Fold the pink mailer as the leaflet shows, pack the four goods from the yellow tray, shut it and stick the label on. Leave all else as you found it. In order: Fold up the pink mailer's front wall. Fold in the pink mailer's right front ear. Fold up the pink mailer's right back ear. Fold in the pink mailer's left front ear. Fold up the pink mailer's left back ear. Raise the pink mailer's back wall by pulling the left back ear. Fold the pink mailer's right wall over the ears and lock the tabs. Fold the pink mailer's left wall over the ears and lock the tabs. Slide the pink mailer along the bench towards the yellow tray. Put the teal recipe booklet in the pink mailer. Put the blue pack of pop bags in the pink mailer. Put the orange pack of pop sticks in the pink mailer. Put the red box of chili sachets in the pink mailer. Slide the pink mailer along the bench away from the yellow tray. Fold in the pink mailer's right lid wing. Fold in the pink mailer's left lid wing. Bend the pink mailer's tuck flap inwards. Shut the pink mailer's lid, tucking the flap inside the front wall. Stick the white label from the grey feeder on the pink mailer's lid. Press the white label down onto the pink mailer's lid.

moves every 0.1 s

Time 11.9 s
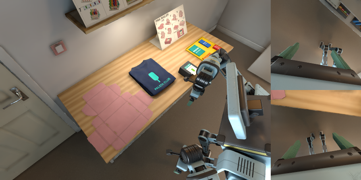C558 R595725371500600500547500588110e642687428 L561731273500600500547500588110e587683201

hold
R500498500e497503500 L500498500
R500492500e493507501 L501492500e501493500
R501485500e491506500 L501485500e502486500
R501479500e491502498 L500479500e502481500
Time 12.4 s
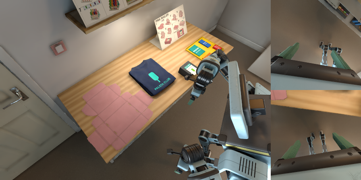C558 R595721371500600500547500588110e640689429 L561728273500600500547500588110e587680201

R500474500e492497496 L500474500500500501500e503478500
R500476500e494493496 L500476500e503478500
R500480500e497491497 L500480500e502479500
R500481500500500501500e498489497 L499481500e502479500
R500481500e498488497 L499480500e503479500
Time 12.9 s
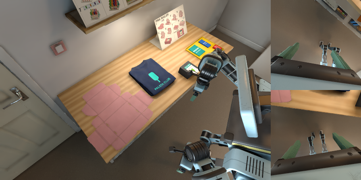C558 R595708371499600500547500588110e637685427 L561714273499600500547501588110e589668201

R500480500e497488496 L500480500e503480500
R500482500e497489496 L500482500e502481500
R500483500e498488497 L500483500e502480500
R500481500e499486497 L500481500e502479500
R500480500e500483497 L500480500e502478500
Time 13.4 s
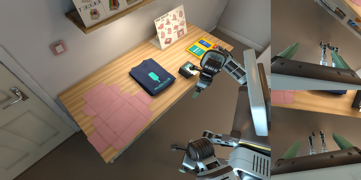C558 R595697371499600500547500588110e636678425 L561703273499600500547501588110e590657202

R500482500e501482497 L500481500e502478500
R499487500500500499500e502484499 L500486500e501479500
R499493500e502490499 L499493500500500499500e500486500
R499499500 Le499495501
L500501500
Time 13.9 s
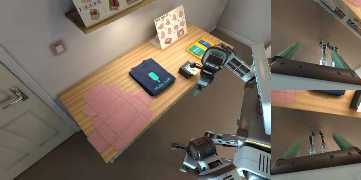C558 R595693371501600500547499588110e637672425 L561699273500600500547500588110e590649202

hold
hold
hold
hold
B501502499
L500500500 B502505498
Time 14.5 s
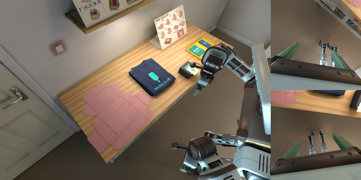C558 R595693371500600500547500588110e637672424 L561699273500600500547500588110e590649202

B504509497
B505511495
B506514494
B507516493
B509518493
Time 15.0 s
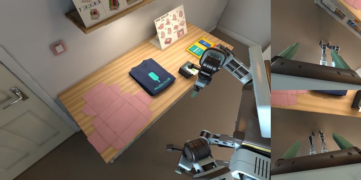C558 R590693368500600500549500587110e634672421 L555699271500600500549500587110e582649199

B510521492
B511523490
B512525489
R500500500 B512527488
B513530488
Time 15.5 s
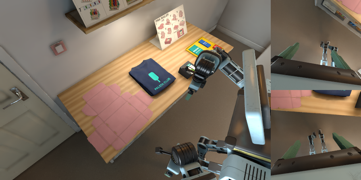C558 R581693363500600500552500585110e627672414 L542699268500600500552500585110e567649195

B514532487
B516533486
B516534486
B517535485
B517536485
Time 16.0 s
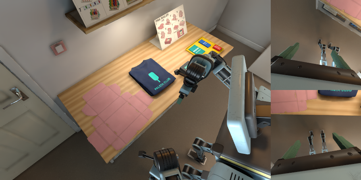C558 R570693357500600500556500583110e616672405 L526699263500600500556500583110e545649189

B517538484
B518539484
B518539483
B519540483
B519540483
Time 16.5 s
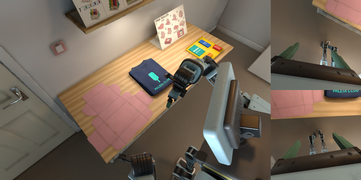C558 R553693349500600500562500579110e604672395 L503699259500600500561500579110e520649184

B519540484
B518539484
B518539484
B518539483
B518538484
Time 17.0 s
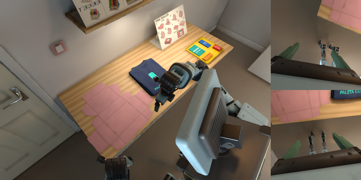C558 R538693344500600500566500575110e591672386 L483699256500600500566500575110e493649180

B517537485
B517536485
B516535485
B516534486
B515532487
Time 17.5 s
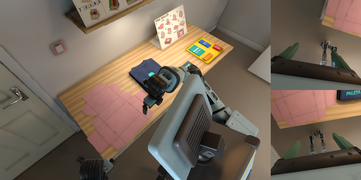C558 R522693339500600500571500571110e578672378 L461699255500600500570500571110e469649179

B514530487
B513528488
B512526489
B511524490
B510522491
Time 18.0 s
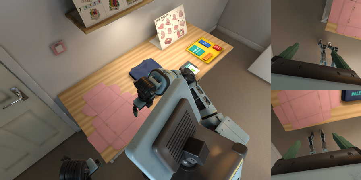C558 R511693336500600500573499568110e568672373 L447699255500600500573500568110e451649178

B509519492
B508517493
B506514494
B505512495
B504509496
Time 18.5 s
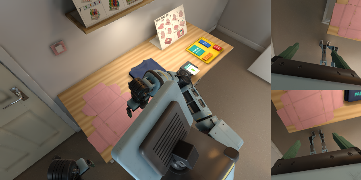C558 R503693334500600500575499566110e562672370 L437699255500600500575500566110e440649178

B503507497
hold
hold
hold
hold
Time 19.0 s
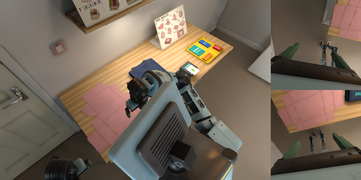C558 R502693334500600500576500565110e561672369 L436699255500600500575500566110e438649178

hold
hold
hold
L501500500501499499500
L501500501502497498500
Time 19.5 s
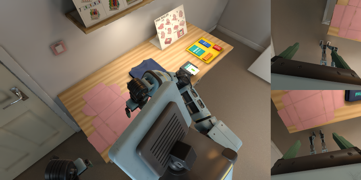C558 R502693334500600500576500565110e561672369 L436699255500600500575500566110e438649178

L501501502503495497500
L501502503504493496500
L502502505505491494500e500505494
L503501506507488492500e501506492
L503500507508486491500
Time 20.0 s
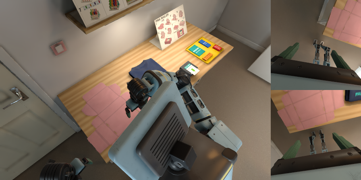C558 R502693334500600500576500565110e561672369 L437699257509599510564487576110e437652175

L503500508508484489500
L503500510509482487500e498515490
L502498512510480484500e499516488
L502496513511478482500e499519488
L501494515511477480500e498521488
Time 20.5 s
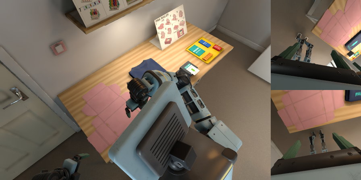C558 R502693334500600500576500565110e561672369 L438699263527590533527460588110e437661170

L500492516511476477500e498523488
L498490517510475473500e497525490
L496488519510474470500e497528491
L493486520510474467500e497530492
L490484519509475465500e496532495
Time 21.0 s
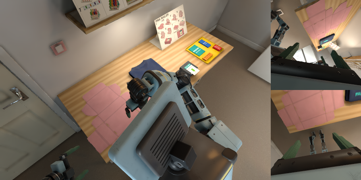C558 R502693334500600500576500565110e561672369 L437693273544562565461448576110e435674164

L486482519508476461500e496534496
L483482520508477457500e496535499
L479482520507478455500e496537501
L475483519506481452500
Re500500501 L472486519506484449500e495538508
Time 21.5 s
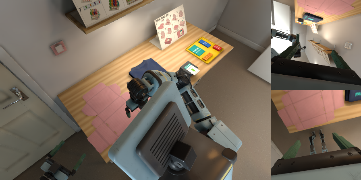C558 R502693334500600500576500565110e561672369 L428684282544519588412490546110e433690164

L469490520505486447500e494550513
L469494522505490444500
L467500523503493442500
L469505526503496441500
L471511529503498441500
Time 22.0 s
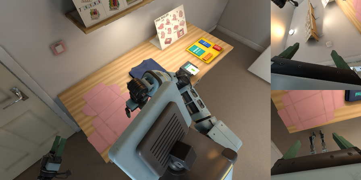C558 R502693334500600500576499565110e561672369 L410681295519474595449580532110e430712174

L474518533502500441500
L480524537501503440500
L487529542500505440500
L495532546499506442500
L504536549498507443500
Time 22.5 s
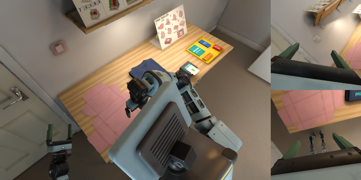C558 R502693334500600500576499565110e561672369 L401694317491469595551580531110e428726192

L514538551496508444500
L523540554494509445500e500512542
L529539554491508447500e499506543
L528538550487504450500e498498543
L526538544483501454500e496490541
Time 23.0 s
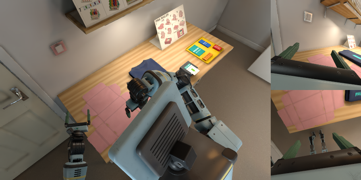C558 R502693334500600500576499565110e561672369 L413714345486497599599500514110e428732216

L522536535480498460500e495484537
L518537525477495467500e495482533
L513536515476494476500e497482529
L510536507476493483500e498483524
L508534500476493487500e499484523
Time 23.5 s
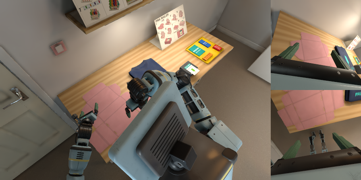C558 R502693334500600500576499565110e561672369 L422734358487544589583456534110e426723233

L508531496476494489500e501486522
L508526493477494490500e501485521
L509522490478494492500e502486520
L508518487479494494500e502486518
L507514486480494495500e502485517
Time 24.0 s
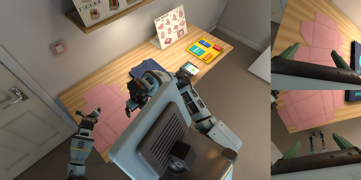C558 R502693334500600500576499565110e561672369 L426747354489576564571461558110e427716244

L506512485481495496500e503487515
L504509484483496497500e503489513
L501508483484497499500
L498508482485499501500
L497508483487501501500
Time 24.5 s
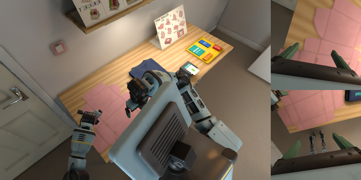C558 R502693334500600500576499565110e561672369 L427753345488594533565482574110e428710250

L495507484488502501500
L495506486489503501500e503501505
L495505488491503501500e503503504
L497505490493503501500e502503502
L497503492494502501500
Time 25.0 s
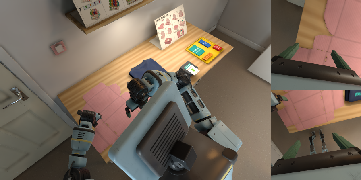C558 R502693334500600500576500565110e561672369 L425757338488598516568497573110e429711252

L498503494496501500500
L499501497498501500500
hold
hold
hold
R500500499499500500500
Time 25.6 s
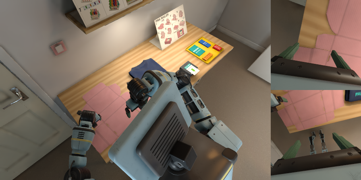C558 R502693334500600500576500565110e561672369 L424757336488598512569500572110e430710252

R499502497498500500500
R498504493495500500500
R498505488492500500500
R497506484489501499500
R497506481486501499500 L500500499
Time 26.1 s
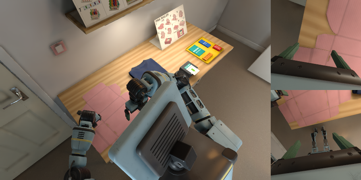C558 R501694330500600491576505565110e560675370 L424757336488598512569500572110e430710252

R496506476482502499500e499513502
R496505473479503498500
R496502470477503497500
R496499468474504496500
R496494467471505495500e498526501
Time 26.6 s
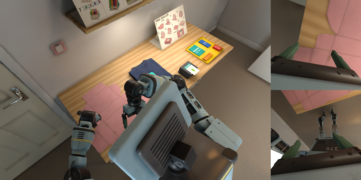C558 R499696314503587451580527553110e558686370 L424757336488598512569500572110e429710252

R496488467468506493500e498527500
R495481469466507491500e499530499
R493476473463508489500e500533498
R491470480461509486500
R488465489459509483500
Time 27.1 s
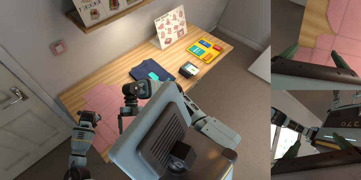C558 R496686299504539408592535519110e557702369 L424757336488598512569500572110e429711252

R485461500457509481500
R481461514455509478500e505541491
R477463528454508475500e508540490
R472470543452506472500e508542487
R468480556450504471500e509544483
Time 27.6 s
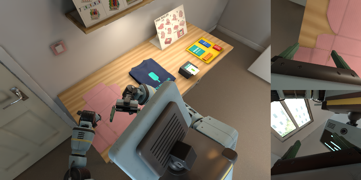C558 R484666309487459410599493489110e560724364 L425757336488598512569500572110e429711252

R464494568450503469500e511542482
R460507574452502467500e513533486
R457517574457501466500e513520493
R457522569463501466500
R459529566465500467500
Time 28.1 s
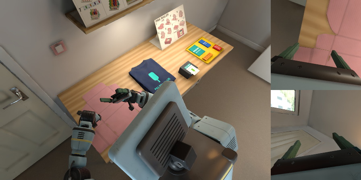C558 R463670346444425465576436515110e566737359 L424757336488598512569500572110e429711252

R463538564465499468500
R468547562464500468500
R474555558463500469500
R481561552463500470500
R486562544464501471500
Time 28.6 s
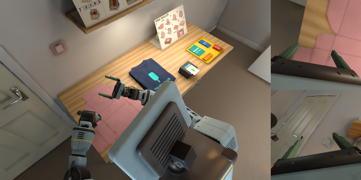C558 R448693375411454502538429559110e571737361 L424757336488598512569500572110e429711252

R489559535468502471500
R492554526472502472500e502482512
R497551522475503472500e500478513
R502551518477505471500e499477512
R510550518478507472500e499476512
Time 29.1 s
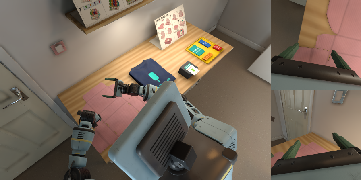C558 R445726393403517518511463592110e572727368 L424757336488598512569500572110e429711252

R518547518478509473500e500476511
R525543518479512474500e501477510
R530538517481513475500e501477509
R533533516483514476500e500479507
R536527516484514478500e501479506
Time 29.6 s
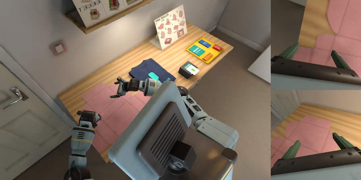C558 R459748402428566522523493597110e573716373 L424757336488598512569500572110e429711252

R538522514486514480500e502481506
R538517513488515481500e502482505
R538513511489515482500e501484504
R536508510490514484500e502484504
R534506508491513486500e503487503
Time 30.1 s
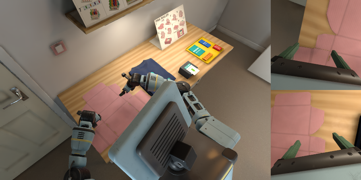C558 R479757409460590519548503588110e575706375 L424757336488598512569500572110e429711252

R532504507492512487500e502488502
R528501506494511489500e501488502
R525501504495510490500e501491502
R521500503495508492500e500493502
R517499502496506493500e500494501
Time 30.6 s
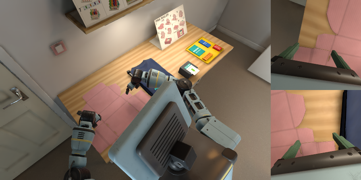C558 R493758411480597514564502577110e576701376 L425758336488598512569500572110e429711252

R512498502498505495500e500495500
R508499501499503497500e499497501
R505500500499502498500
hold
hold
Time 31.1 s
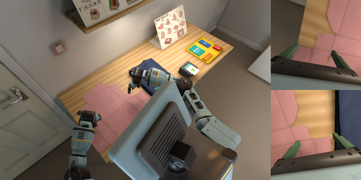C558 R498758412488599512570500572110e576700377 L425757336488598512569500572110e429711252

R499499500
hold
hold
R500500500500500500460 L500500501500500500460
R500500500500500500460 L500500501499500500460
R500500500500500500460 L500500501500500500460
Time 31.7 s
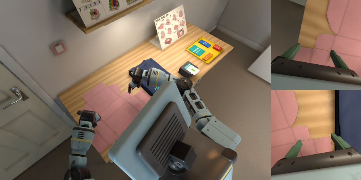C558 R498757412488599512570500572092e576700377 L424757336488599512569500572095e430710253

R500500500500500500460 L500501500500500500460
R500500500500500500460 L500501500500500500460
R500500500500500500460 L500500500500500500460
R500500500500500500460 L500500500500500500460
R500500500500500500466 L500500500500500500463
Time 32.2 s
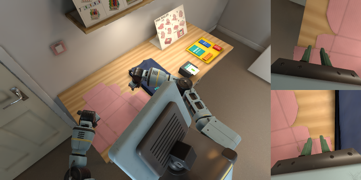C558 R498757412488599512570500572027e576700377 L425757336488598512569500572030e430711253

hold
hold
hold
R497513499 L493519494
R494525498500499500500 L487536489500499500500
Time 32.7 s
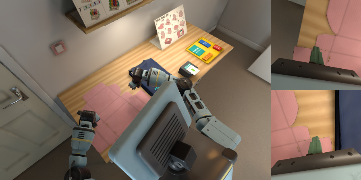C558 R498759412487598512570500572000e575701376 L424760335487598512570500572000e430712252

R493531497 L489535491
R493527498 L498519498
R497522498 L504510499
R500515499 L505506497
R502510497 L502503492500501500500
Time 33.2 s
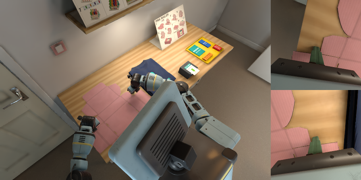C558 R495772411488599512569500572000e572707374 L422771333487598512569500573000e430717249

R502506494 L500503486499503500500
R504506486500501500500 L497503483499503500500
R505506477499502499500e512500503 L496503482499503500500
R505506472498502499500e511499503 L496503481498502500500
R505506471498502499500 L496503481499502500500
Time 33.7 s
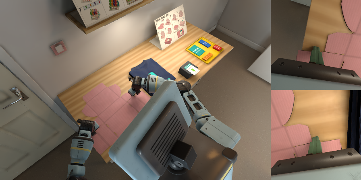C558 R496772406487598514571499571000e577707376 L421771327487598513572500569000e427718242

R504506470498503499500 L495503482499503500500
R504506470498503499500 L495503483499503500500
R504506471498502499500 L497503488
R504504471498502499500 L499500494498501500500
R500492475 L505487496497505501500
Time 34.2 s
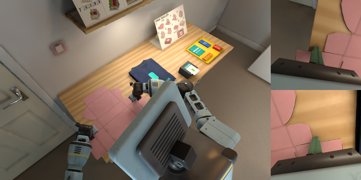C558 R498772393488598515574499567000e581707377 L420771320488598514575500566000e425718236

R495480480498500499540 L515473497498511502540e496485501
R490479476499500500540 L529473496498520505540
R488492466499500500540 L542485493496528506540
R486500461499500500540 L548492491496531507540
R485499462500500500540e482499496 L547491491497531507540
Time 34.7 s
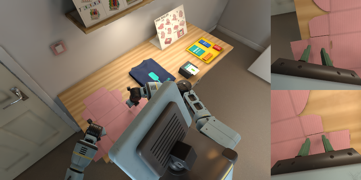C558 R494766379488598513574500567040e576706376 L434761317485598513592509537034e423713235

R485500461500500500540 L547492490496532507530
R485501462500500500540 L548493488496532507500e501493510
R482508467500500500534 L547498485496532507500
R481516473 L544503480496532507500
R488517484 L542507476496531506500
